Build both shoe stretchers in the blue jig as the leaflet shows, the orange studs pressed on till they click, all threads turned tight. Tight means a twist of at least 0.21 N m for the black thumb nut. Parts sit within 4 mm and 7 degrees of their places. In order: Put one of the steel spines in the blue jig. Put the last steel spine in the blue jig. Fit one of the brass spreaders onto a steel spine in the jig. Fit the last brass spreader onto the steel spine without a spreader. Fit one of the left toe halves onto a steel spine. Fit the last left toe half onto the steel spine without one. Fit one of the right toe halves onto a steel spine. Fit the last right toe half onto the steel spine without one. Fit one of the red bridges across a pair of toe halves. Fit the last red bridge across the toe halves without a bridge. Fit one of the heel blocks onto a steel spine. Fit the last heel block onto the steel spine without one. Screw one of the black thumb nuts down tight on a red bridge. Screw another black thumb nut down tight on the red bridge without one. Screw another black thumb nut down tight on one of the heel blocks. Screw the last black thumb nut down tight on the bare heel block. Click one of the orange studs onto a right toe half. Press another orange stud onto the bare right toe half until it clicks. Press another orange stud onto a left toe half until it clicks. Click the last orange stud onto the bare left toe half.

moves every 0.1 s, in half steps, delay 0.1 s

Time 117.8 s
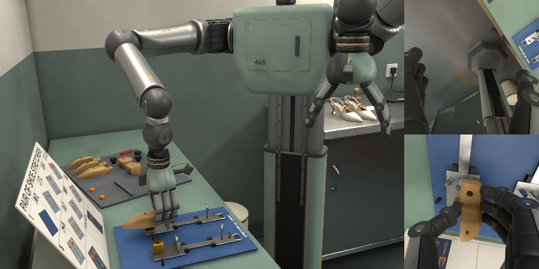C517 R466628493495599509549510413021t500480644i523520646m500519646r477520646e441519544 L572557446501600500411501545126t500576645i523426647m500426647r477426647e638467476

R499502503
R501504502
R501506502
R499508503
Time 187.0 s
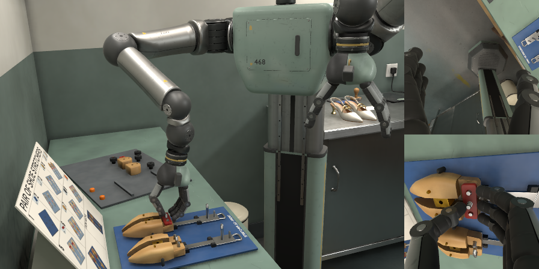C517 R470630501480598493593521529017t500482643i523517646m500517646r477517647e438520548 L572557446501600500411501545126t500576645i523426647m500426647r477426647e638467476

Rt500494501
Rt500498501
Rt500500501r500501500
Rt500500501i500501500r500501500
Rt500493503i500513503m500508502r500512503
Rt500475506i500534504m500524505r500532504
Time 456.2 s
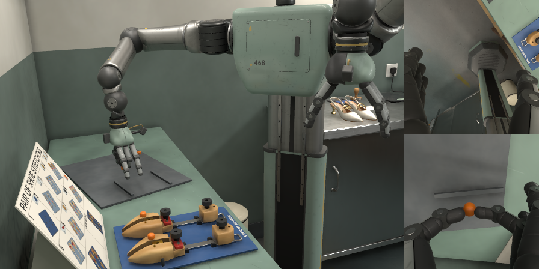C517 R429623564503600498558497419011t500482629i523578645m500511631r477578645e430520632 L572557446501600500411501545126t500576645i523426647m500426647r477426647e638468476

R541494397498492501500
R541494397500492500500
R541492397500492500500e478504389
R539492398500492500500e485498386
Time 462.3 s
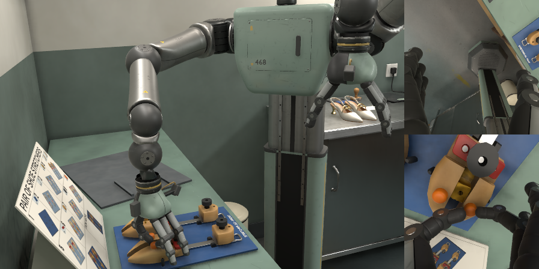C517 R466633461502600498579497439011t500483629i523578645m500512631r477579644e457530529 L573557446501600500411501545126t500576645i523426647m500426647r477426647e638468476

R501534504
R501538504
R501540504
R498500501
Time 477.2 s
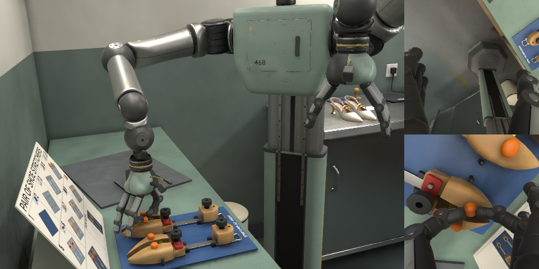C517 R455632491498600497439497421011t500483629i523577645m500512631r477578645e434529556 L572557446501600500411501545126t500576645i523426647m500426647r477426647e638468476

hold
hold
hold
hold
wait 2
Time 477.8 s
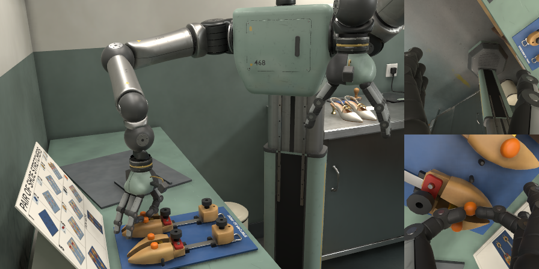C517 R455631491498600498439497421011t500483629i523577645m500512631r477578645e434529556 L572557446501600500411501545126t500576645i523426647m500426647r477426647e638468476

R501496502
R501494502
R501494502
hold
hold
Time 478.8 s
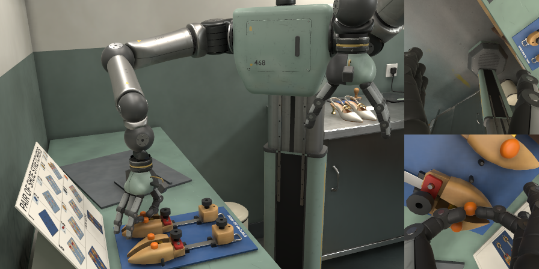C517 R455631491498600498439497421011t500483629i523577645m500512631r477578645e434529556 L572557446501600500411501545126t500576645i523426647m500426647r477426647e638468476

R501502502
R501502502
R501504502
R501504502
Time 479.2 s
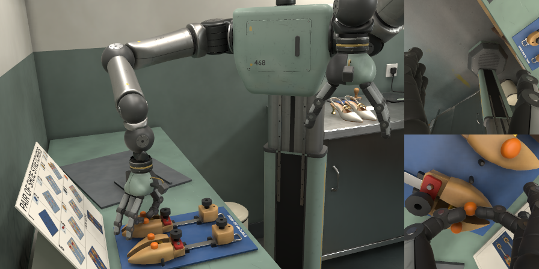C517 R455632491498600498439497421011t500483629i523577645m500512631r477578645e434529556 L572557446501600500411501545126t500576645i523426647m500426647r477426647e638468476

R501506502
R501498502
hold
hold
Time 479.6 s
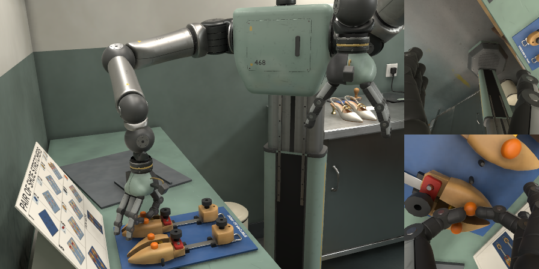C517 R455632491498600498439497421011t500483629i523577645m500512631r477578645e434529556 L572557446501600500411501545126t500576645i523426647m500426647r477426647e638468476

hold
hold
hold
hold
R501502502t500513493i500505498m500479487r500504498
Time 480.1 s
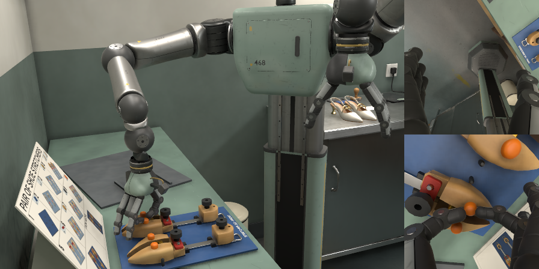C517 R455632491498600498439497421011t500483629i523577645m500512631r477578645e434529556 L572557446501600500411501545126t500576645i523426647m500426647r477426647e638468476

R501504502t500520486m500469475r500505498
R501508502t500524483i500503499m500465468r500503499
R501510502t500524482i500499500m500465467r500499500
R501514504r500497501
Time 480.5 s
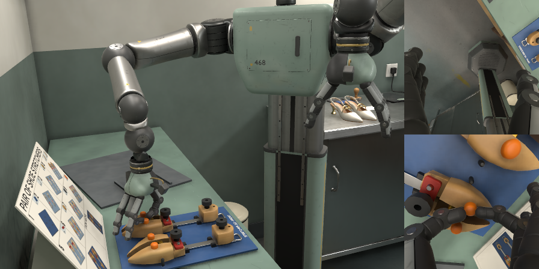C517 R455632491498600497439497421011t500484629i523581644m500512630r477582643e434530556 L572557446501600500411501545126t500576645i523426647m500426647r477426647e638468476

R501516504i500497501m500465468r500497501
R501520504
R501522504
R499524506
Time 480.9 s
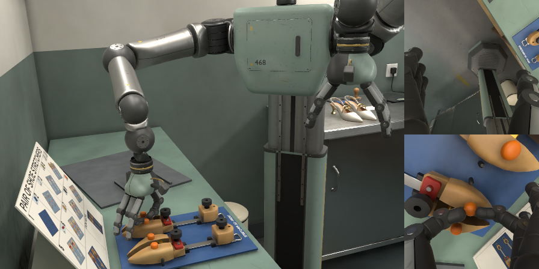C517 R455632491498600497439496421011t500484629i523579644m500513630r477579644e434530555 L572557446501600500411501545126t500576645i523426647m500426647r477426647e638468476

R499528506
R499530506
R499534506
R499534506
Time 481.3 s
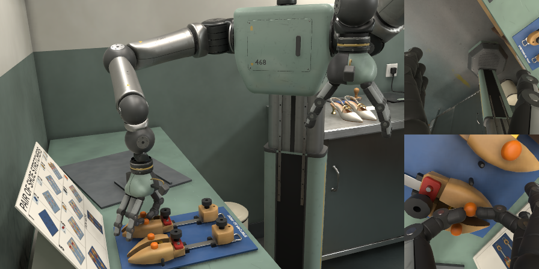C517 R455633491498600497439496421012t500483628i523578645m500513630r477579644e435530555 L573557446501600500411501545126t500576645i523426647m500426647r477426647e638468476

R497502499500500500500m500464470r500499501 L497500499
R499500503
R499504503
R501504504500500500500
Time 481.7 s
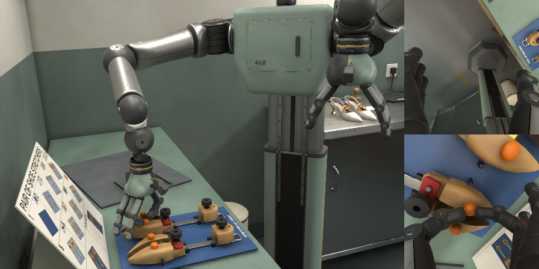C517 R455632490499600497439497421011t500483629i523578645m500512631r477578645e434530556 L572558445501600500411501545126t500576645i523426647m500426647r477426647e638468476

hold
Rt500525481m500466468
R501506504t500522484m500469473
R500506507t500510494m500484491
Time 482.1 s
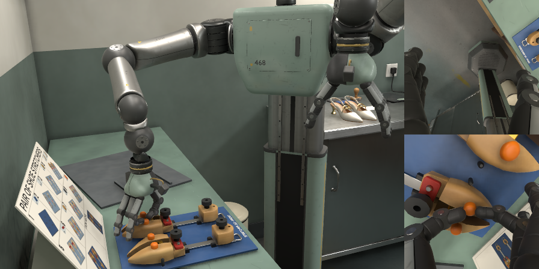C517 R455632490499600497439497421011t500483629i523578645m500512631r477578645e434530556 L572557446501600500411501545126t500576645i523426647m500426647r477426647e638468476

Rt500499500m500499500
Rm500500501
Rt500499500m500501500
Rt500498500m500501500
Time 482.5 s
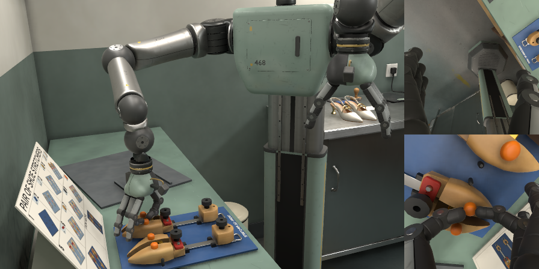C517 R455633490499600497439497421012t500483629i523578645m500512631r477578645e434530556 L572558446501600500411501545126t500576645i523426647m500426647r477426647e638468476

R502500506t500496500m500503500
R501490504t500493500i500506497m500508500r500506497
R501474504t500499500i500512494m500504500r500513493
R501452502t500498500i500516491m500505500r500514492
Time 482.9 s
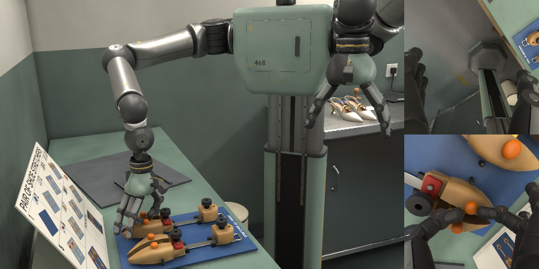C517 R455630491498600497439497421022t500478629i523583643m500518631r477582643e434529557 L572558446501600500411501545126t500576645i523426647m500426647r477426647e638468476

R501434502t500497500i500516490m500505500r500513492
R504416502t500493501i500512491m500508500r500513491e497450495
R507404500t500489502i500509493m500510500r500511492e500424493 Le492496496
R513400498t500488502m500511501e505406489
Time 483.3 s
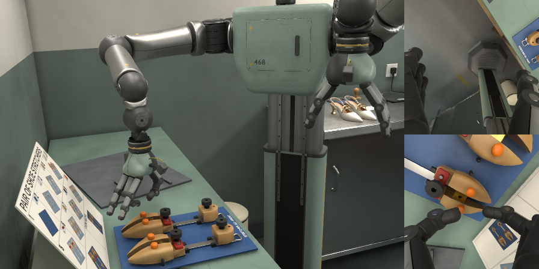C517 R456613491498600497439496421033t500474629i523599632m500525631r477599633e432518558 L572557446501600500411501545126t500576645i523426647m500426647r477426647e638467476

R519400499502500499500t500488506m500512505r500504497e513402487 Le494506499
R528406495t500490507i500502499m500510508e522410483
R537416494e526422482
R545434491502500499500r500501499e529442475
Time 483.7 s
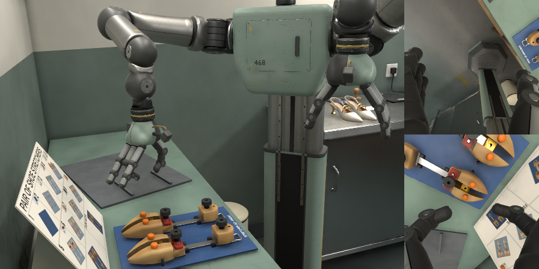C517 R462593489498600497439497421058t500462636i523603629m500537638r477602630e435498556 L572557446501600500411501545126t500576645i523426647m500426647r477426647e638468476

R551458489e527468469
R562478484503500498500
R571494483i500502498
R574506484
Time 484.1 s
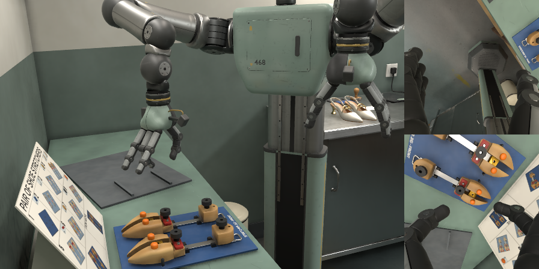C517 R474588486500600499439499421060t500460638i523601631m500538639r477602629e441494549 L572558446501600500411501545126t500576645i523426647m500426647r477426647e638468476

R567512485502500499500e520550455
R548516492e510570464
R525522497e506560477
R510516500
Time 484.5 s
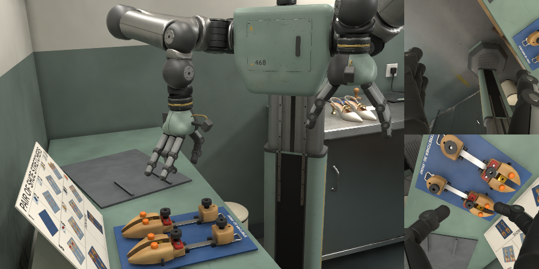C517 R485591483500600500439500421059t500461637i523601631m500538639r477602629e444504541 L572558446501600500411501545126t500576645i523426647m500426647r477426647e638467476

hold
hold
hold
hold
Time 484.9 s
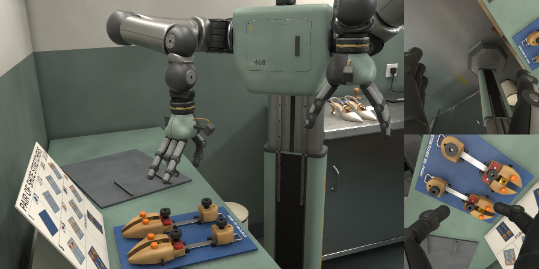C517 R486592483500600500439500421059t500461637i523601631m500538639r477602629e444506541 L572558446501600500411501545126t500576645i523426647m500426647r477426647e638468476

hold
hold
hold
hold
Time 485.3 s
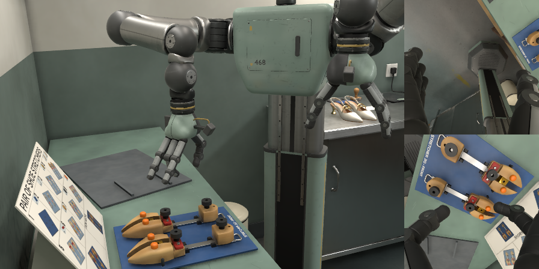C517 R486592483500600500439500421059t500461637i523601631m500538639r477602629e444506541 L572558446501600500411501545126t500576645i523426647m500426647r477426647e638468476

hold
hold
hold
hold
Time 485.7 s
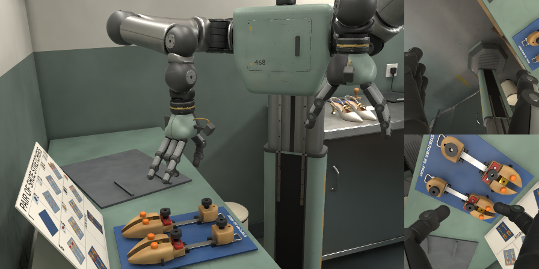C517 R486592483500600500439500421059t500461637i523601631m500538639r477602629e444506541 L572558446501600500411501545126t500576645i523426647m500426647r477426647e638468476

done
